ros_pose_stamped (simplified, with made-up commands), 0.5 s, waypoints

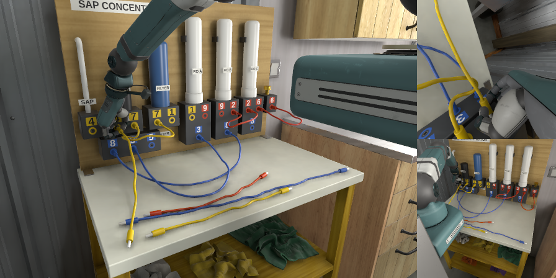R 732 293 145, 51 -42 -75, -5 86 -51, 2, tips 19 35 106, 19 58 108, 7 45 63. Camera -136 478 404, 82 -48 -32, -51 -86 1
pose: {position: {x: 0.7323, y: 0.2934, z: 0.1453}, orientation: {x: -0.095, y: 0.931, z: -0.249, w: 0.248}}
gripper: {position: 0.0018}
thumb: {thumb_x: 0.0189, thumb_y: 0.0349, thumb_z: 0.1060}
index: {index_x: 0.0193, index_y: 0.0581, index_z: 0.1076}
middle: {middle_x: 0.0066, middle_y: 0.0453, middle_z: 0.0625}

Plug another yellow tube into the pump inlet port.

pose: {position: {x: 0.7381, y: 0.2952, z: 0.1493}, orientation: {x: -0.091, y: 0.931, z: -0.249, w: 0.250}}
gripper: {position: 0.0000}
thumb: {thumb_x: 0.0200, thumb_y: 0.0512, thumb_z: 0.0963}
index: {index_x: 0.0215, index_y: 0.0426, index_z: 0.0985}
middle: {middle_x: 0.0067, middle_y: 0.0454, middle_z: 0.0624}
